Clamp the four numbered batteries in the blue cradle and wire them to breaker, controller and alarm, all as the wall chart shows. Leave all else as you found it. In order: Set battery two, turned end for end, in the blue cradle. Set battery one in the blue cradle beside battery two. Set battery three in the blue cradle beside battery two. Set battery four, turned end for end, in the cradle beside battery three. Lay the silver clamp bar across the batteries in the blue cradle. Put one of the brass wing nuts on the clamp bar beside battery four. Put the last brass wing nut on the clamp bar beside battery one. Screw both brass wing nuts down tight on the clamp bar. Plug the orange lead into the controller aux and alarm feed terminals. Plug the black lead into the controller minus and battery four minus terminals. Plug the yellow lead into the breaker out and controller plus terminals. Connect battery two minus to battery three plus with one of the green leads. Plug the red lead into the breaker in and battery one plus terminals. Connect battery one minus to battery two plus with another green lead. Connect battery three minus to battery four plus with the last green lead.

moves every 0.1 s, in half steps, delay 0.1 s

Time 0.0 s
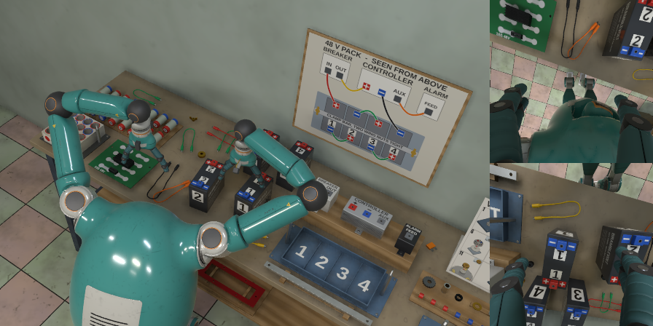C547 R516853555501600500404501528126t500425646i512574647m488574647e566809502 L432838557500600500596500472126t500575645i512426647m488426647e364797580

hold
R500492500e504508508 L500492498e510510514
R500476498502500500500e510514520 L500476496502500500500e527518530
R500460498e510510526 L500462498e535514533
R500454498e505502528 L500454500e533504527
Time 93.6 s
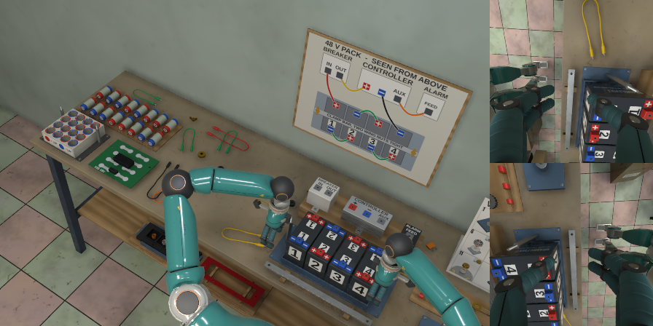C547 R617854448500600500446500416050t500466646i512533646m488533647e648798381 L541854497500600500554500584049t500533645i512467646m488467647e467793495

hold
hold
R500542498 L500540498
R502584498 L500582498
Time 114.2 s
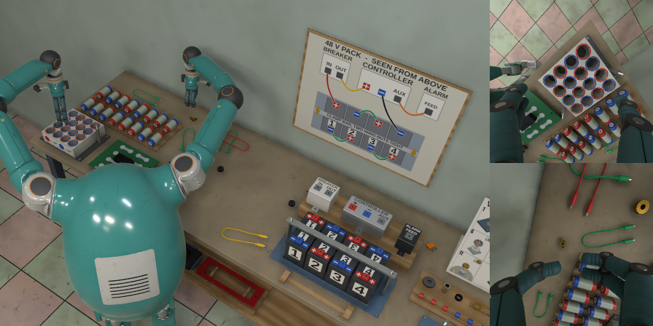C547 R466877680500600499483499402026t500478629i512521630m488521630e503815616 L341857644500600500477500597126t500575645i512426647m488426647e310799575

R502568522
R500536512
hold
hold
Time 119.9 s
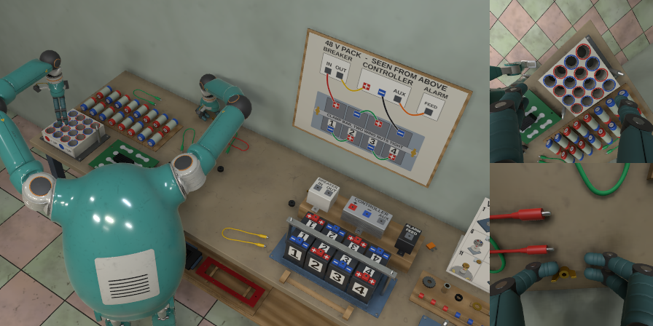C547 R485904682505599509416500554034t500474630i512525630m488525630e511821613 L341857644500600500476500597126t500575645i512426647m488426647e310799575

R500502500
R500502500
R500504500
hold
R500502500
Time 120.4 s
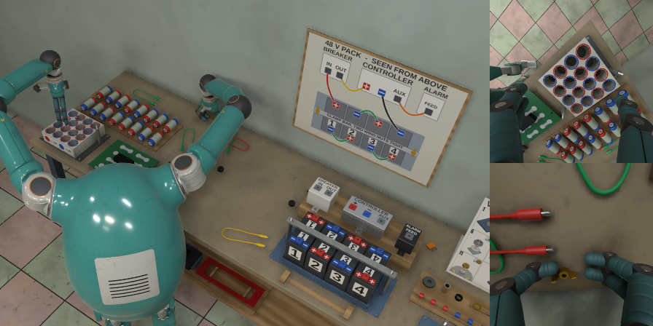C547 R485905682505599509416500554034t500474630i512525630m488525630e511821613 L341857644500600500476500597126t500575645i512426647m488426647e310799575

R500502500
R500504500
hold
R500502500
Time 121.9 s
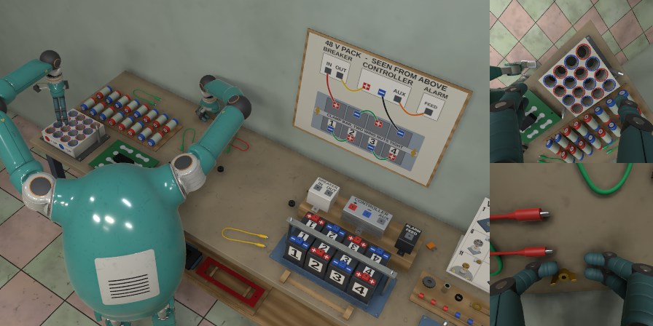C547 R485905682505599509416499554034t500474630i512524631m488525630e511822613 L341857644500600500476500597126t500575645i512426647m488426647e310799575

R512498510
R510500510
R508500510
R506500508i500501500
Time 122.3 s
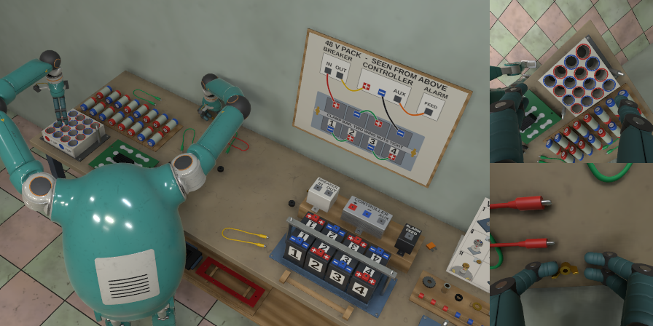C547 R487905684506599509416500554034t500474630i512525632m488525630e510822614 L341857644500600500476500597126t500575645i512426647m488426647e310799575

R506500510
R504500510i500500499
R502500510
R502500510
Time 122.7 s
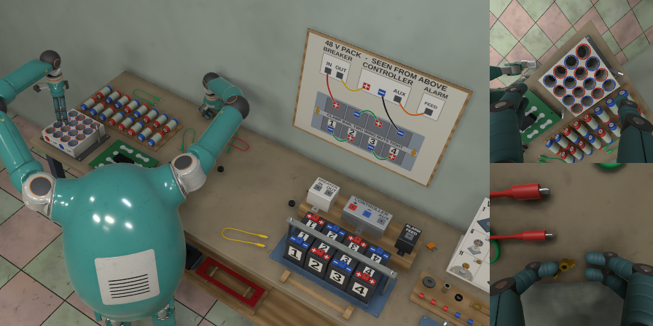C547 R488905686506599509416500554034t500474630i512526631m488525630e509823615 L341857644500600500476500597126t500575645i512426647m488426647e310799575

R500500512
R500500510
R502500500
R506500490
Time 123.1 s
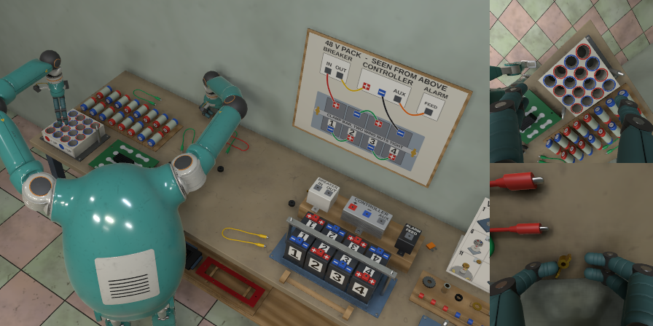C547 R488905689506599509416500554034t500474630i512525631m488525630e508824616 L341857644500600500476500597126t500575645i512426647m488426647e310799575

R506500486
R506500484
R502502484
R502502486
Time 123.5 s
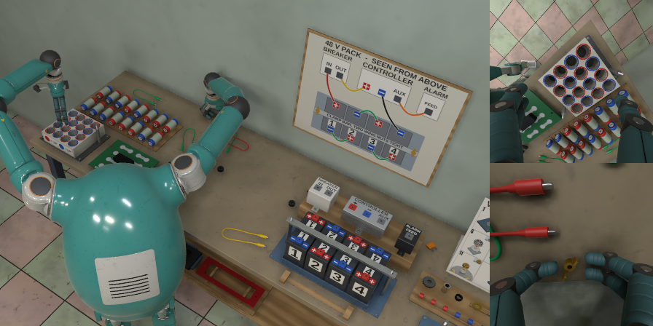C547 R490905686506599509416500554034t500474630i512525631m488525630e510823614 L341857644500600500476500597126t500575645i512426647m488426647e310799575

hold
R500500498
hold
hold
hold
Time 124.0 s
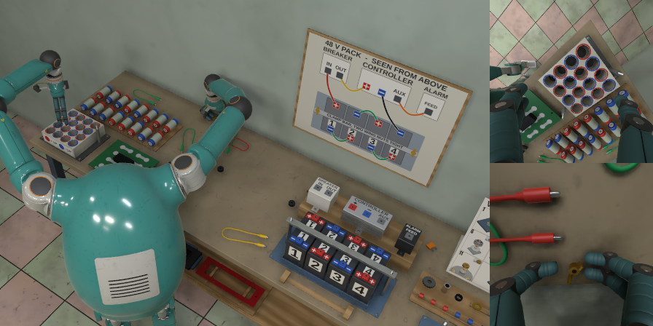C547 R490905684506599509416500554034t500474630i512525631m488525630e512823613 L341857644500600500476500597126t500575645i512426647m488426647e310799575

R500500504500514500500t500505500i500495500m500495500
R502500510500526500500
R502502510500524498500i500495500
R500502506500518498500t500503500i500495500m500495500
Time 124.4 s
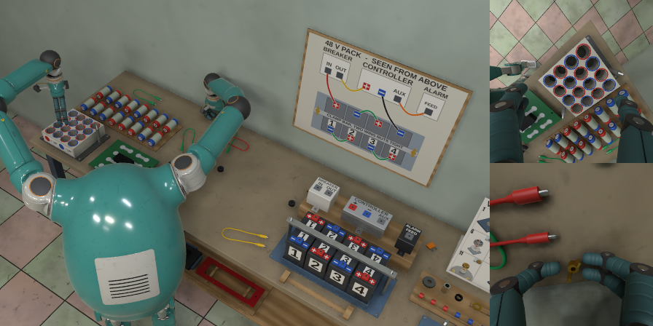C547 R490905685507599508423500564026t500478630i512522631m488521630e511823614 L341857644500600500476500597126t500575645i512426647m488426647e310799575

Ri500495500m500495500
Rt500502499i500495500m500495500
Rt500503500i500495500m500495500
Rt500504500i500495500m500495500
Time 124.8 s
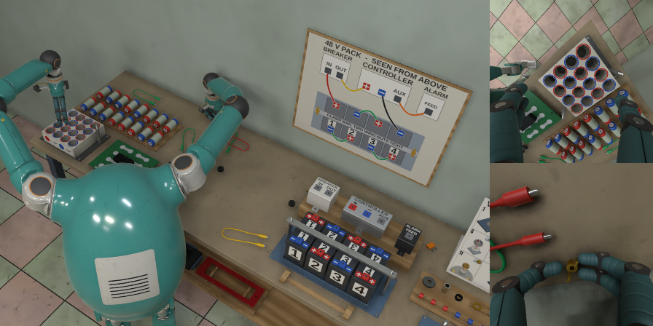C547 R490905686508599508427501568019t500480629i512516630m488516630e509823615 L341857644500600500477500597126t500575645i512426647m488426647e310799575

Rt500504500i500495500m500495500
Rt500504500i500495500m500495500
Rt500504500i500495500m500495500
Rt500502500i500495500m500495500
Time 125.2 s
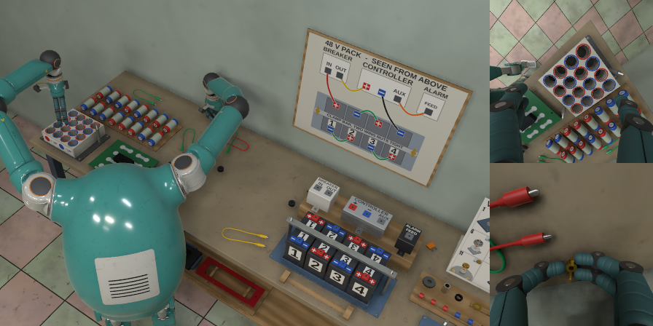C547 R490905686508599508427501568009t500484630i512511631m488510631e509823615 L341857644500600500476500597126t500575645i512426647m488426647e310799575

R500496500t500501499i500499500m500499500 L500498500t500495501i500504500m500504500
R498474498t500503497i500499498m500498498 L500488500t500487501i500512500m500512500
R492450494500496500500t500506495i500497497m500496496 L502476502t500488500
R482446486498478500500t500507496i500496497m500495496 L508474504500504500500t500490499i500510499m500510499
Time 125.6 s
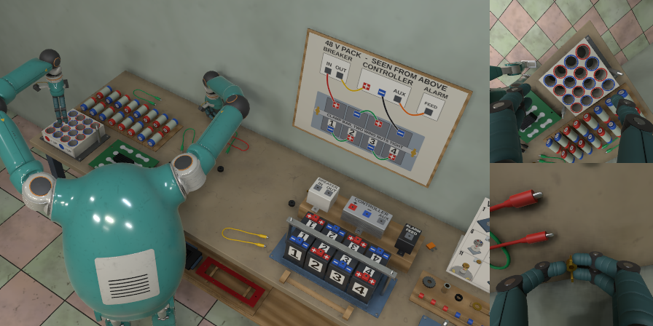C547 R489901685508599508426501568007t500485629i512509630m488509631e510822614 L341855644500600500476500597116t500567646i512434648m488434647e310799575

R474458478496460500500t500507497i500495498m500494497 L512482508498510500500t500494499i500510499m500510499
R466462475496446498500t500506498 L512492510496518498500t500494500i500510500m500511500
R459460471496438498500t500504499i500497499m500496499 L510502510494524498500t500495500i500511500m500512500
R453460467496436498500 L508506508494526498500t500494500i500512499m500512499
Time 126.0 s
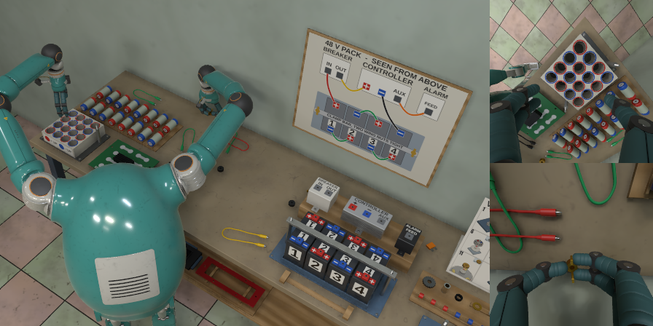C547 R483892681507599508408503540005t500487629i512509630m488509630e512817612 L343852645501600498486502599094t500558646i512446647m488447647e313798577

R453460465496436498500e506478490 L510508508496528498500t500493500i500511496m500512495
R453460465496436498500e500474490 L512510510496528498500t500492500i500512490m500512489
R453460467496436500500 L514514510496528498500t500491499i500513485m500513485
R455464467496436498500 L516518510498528498500t500491496i500511488m500511489
